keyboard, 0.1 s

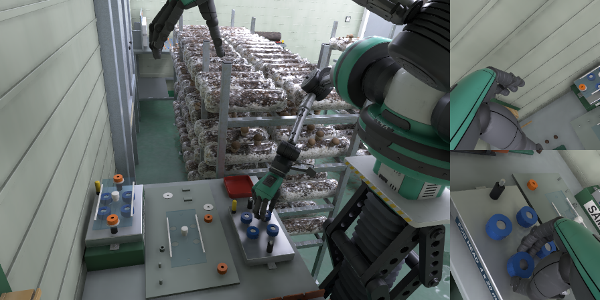R 178 664 776, 1 100 -1, -69 0 -72, 31, tips 14 23 124, 23 69 125, 6 69 125, -10 42 56, -22 42 51. L -59 114 578, 0 100 0, 98 0 22, 96, tips 15 12 123, 21 -106 124, 4 -106 125, -13 -107 122, -28 -104 102. Base. Camera 720, 3 48 87, 100 -6 0

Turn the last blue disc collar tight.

R> a1 w1 e12 x15
